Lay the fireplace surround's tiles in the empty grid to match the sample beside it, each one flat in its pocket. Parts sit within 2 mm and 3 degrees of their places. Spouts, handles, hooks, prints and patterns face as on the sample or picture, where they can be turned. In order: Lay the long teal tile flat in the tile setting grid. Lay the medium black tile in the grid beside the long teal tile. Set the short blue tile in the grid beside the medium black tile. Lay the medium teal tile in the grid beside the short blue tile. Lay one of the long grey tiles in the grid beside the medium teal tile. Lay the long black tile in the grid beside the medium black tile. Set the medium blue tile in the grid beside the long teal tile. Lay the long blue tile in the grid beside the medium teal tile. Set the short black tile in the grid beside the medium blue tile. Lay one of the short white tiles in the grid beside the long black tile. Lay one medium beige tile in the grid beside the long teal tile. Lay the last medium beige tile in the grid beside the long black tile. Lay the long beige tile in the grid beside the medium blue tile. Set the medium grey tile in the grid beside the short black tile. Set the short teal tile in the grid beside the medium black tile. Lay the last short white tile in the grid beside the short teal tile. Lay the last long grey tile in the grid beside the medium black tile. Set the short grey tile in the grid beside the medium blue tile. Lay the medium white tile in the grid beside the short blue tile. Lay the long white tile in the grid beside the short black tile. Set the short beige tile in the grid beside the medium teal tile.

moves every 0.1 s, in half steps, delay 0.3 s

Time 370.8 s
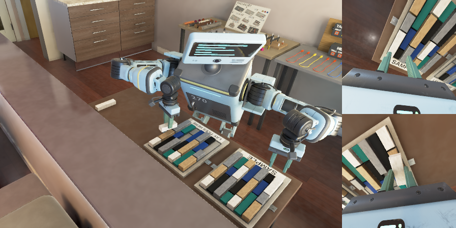C535 R510688498499600500444499583028e448639542 L612678423500600500413500550040e672650464

R534522496
R512522499
R502516502
R500510500
hold
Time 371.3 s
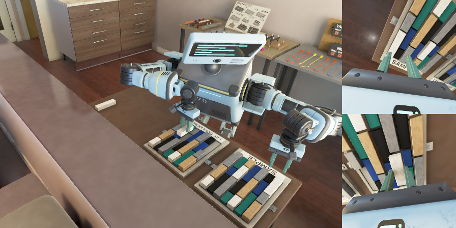C535 R528692496499600501431499572028e460640529 L612678423500600501413500550040e672650464

hold
hold
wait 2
R500510502
R500520502
R500524500
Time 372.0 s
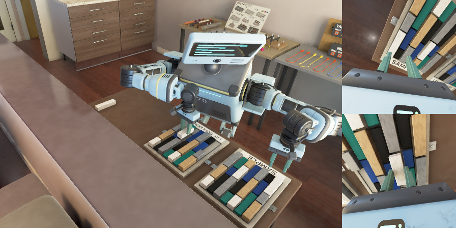C535 R529695496499600500431499572028e460641529 L612678423500600500413500550040e672650464

R500520500
R500518500
R500514500
R500512500
R500510500
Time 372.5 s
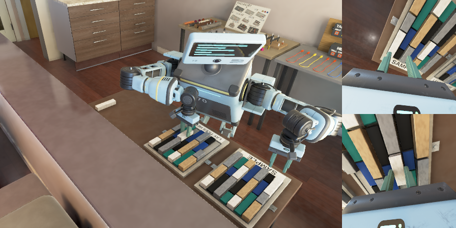C535 R529700496499600500431499572028e460644529 L612678423500600501413500550040e672650464

R500506500
hold
hold
R500504500500500498513
R500502500
R500500500500500500500
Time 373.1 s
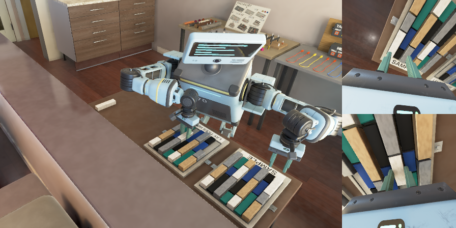C535 R529702496499600500431499572028e460646528 L612678423500600500413500550040e672650464

R500496500
hold
hold
hold
R500482500
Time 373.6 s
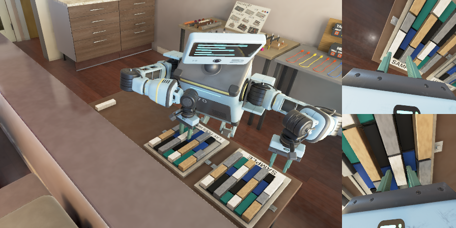C535 R529702496499600500431499572041e460646528 L612678423500600501413500550040e672650464

R496464502500500500506
R475454516
R450454532e455474547
R429468545e442480564
R418486552
R412496556
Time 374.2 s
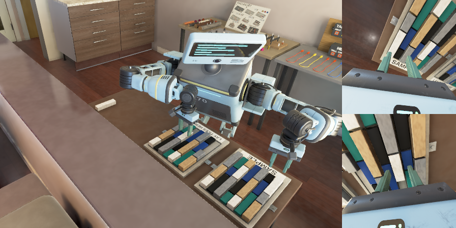C535 R527696497499600500431499572047e458643531 L612678423500600501413499550040e672650464

R410500557
R410500557
R412500556e449514606
R412500556e458512611
R410500557e466518615
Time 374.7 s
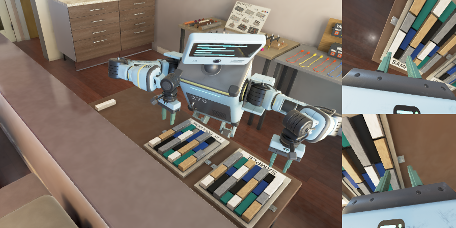C535 R505691511500600500431500572047e440643552 L612678423500600501413499550040e672650464

R410500557e474520618
R410500557e485518619
R410500557
R412500556
R412500556
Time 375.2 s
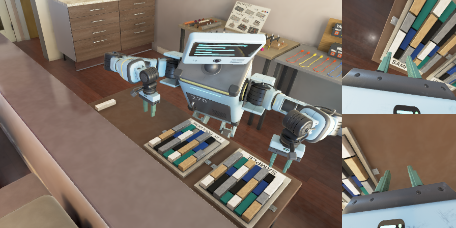C535 R481691527500600500431500572047e430647583 L612678423500600501413499550040e672650464

R410500557
R410500557
R410500557
R410500557
R410500557
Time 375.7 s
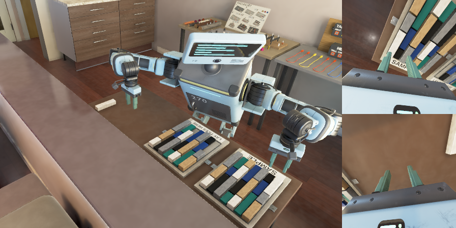C535 R456691543500600500431500572047e431654613 L612678423500600501413499550040e672650464

R412502556500500502500
R418506554
R431512543
R448516532e511510519 Le500500498
R469518520
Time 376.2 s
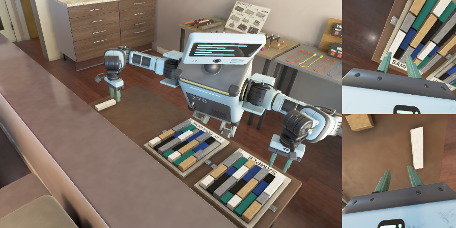C535 R432691558501600500431500572047e438657632 L612678423500600501413499550040e672650464

R487518509
R496514502
R498510500
R500506500
hold
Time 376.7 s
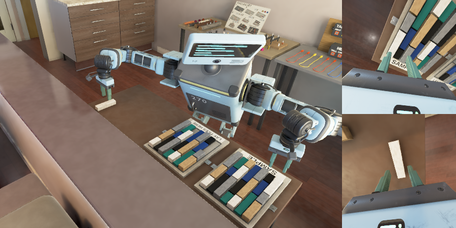C535 R420696566500600500431500572047e441659637 L612678423500600501413500550040e672650464

hold
hold
hold
R493510492500502500500
R489522487500504500500
R487532487
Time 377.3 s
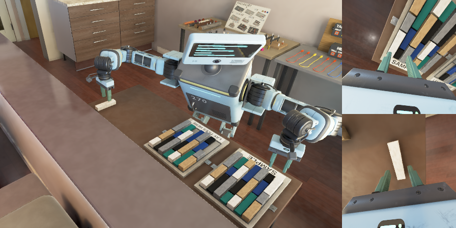C535 R420697566500600501431500572047e442659637 L612678423500600501413500550040e672650464

R489534489
R493526492
R498516498
R500508500
hold
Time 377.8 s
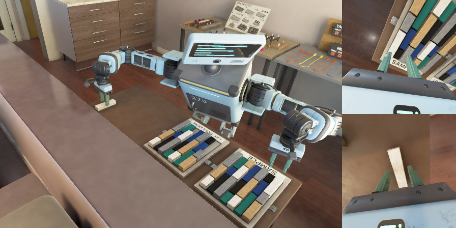C535 R417704563500600501432500573047e440659635 L612678423500600501413500550040e672650464

hold
R500500500500500500474
hold
hold
hold
hold
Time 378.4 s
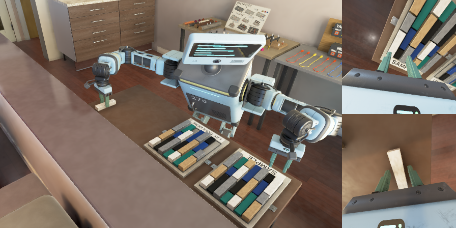C535 R417705563500600501432500573042e440659635 L612678423500600501413500550040e672650464

R500500500500500500492
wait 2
R500482500
R504460498
R515436491
R533424480
R558438466
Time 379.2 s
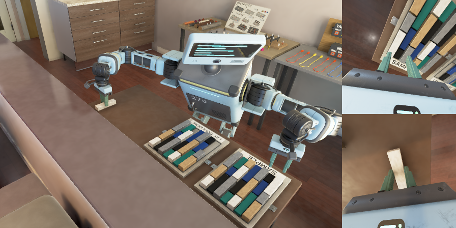C535 R417704563500600501432500573028e440659635 L612678423500600501413500550040e672650464

R579462452
R590482445
R594494443e478486447
R596500443
R596500445e479480433 Le500498504
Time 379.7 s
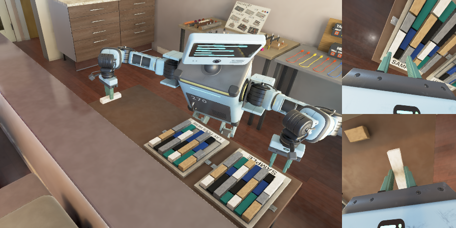C535 R429689556500600501432499573028e437657628 L612678423500600500413500550040e672650464

R594500445e483478425
R594498443e482476417
R594500443e487478403
R594498443e493478396
R596500443500498498500e500476392
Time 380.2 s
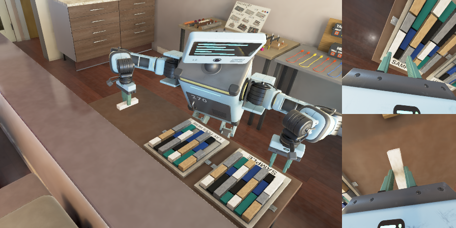C535 R454688541499600501432499573028e431652611 L612678423500600500413500550040e672649464

R594500445e510476389
R594498445e518476388
R592498443e526478390
R594500443e538478387
R594500443e546482390
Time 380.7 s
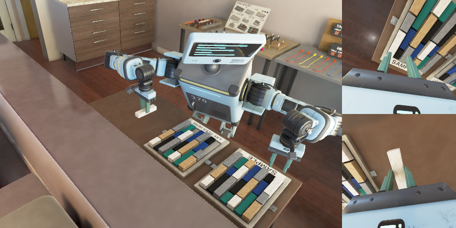C535 R480688526499600501431499573028e430646582 L612678423500600500413500550040e672650464

R594498445e555484396
R594500445e561484403
R594498445e566484411
R592498445e574486416
R592498443
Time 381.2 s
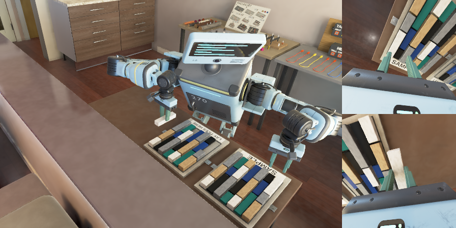C535 R505688510499600501432499573028e442640551 L612678423500600501413500549040e672650464

R592500443
R592500445498498500500
R592500445
R590502445e591496451
R586504448e587500460
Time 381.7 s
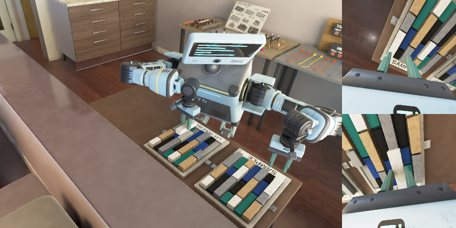C535 R531688495499600501432499573028e462637528 L612678423500600501413500550040e672650464

R571510457e572504471
R554516466
R529520480
R510520493
R498516498
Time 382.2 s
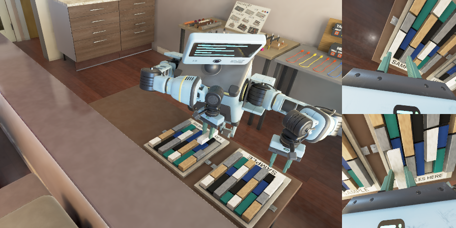C535 R555690481499600501431499572028e487638516 L612678423500600501413500550040e672650464

R498510500
R500504500
hold
hold
hold
